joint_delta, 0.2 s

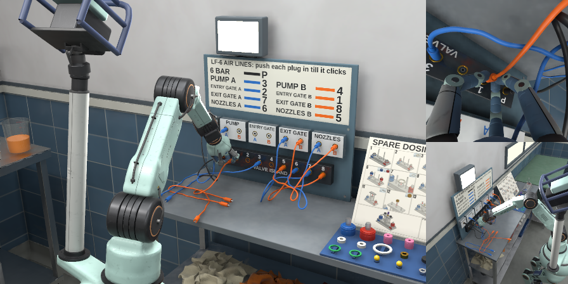R joints -27 31 88 -39 17 -46, 625 293 966, 61 17 -77, -28 96 -1, 5, tips 0 -22 144, 3 1 145, -6 0 146. Torso joints 230. Base. Camera -728 -995 1677, 67 67 -32, 70 -71 -3

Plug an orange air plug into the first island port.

R500500500497499505518t500521490i472484475m531485473
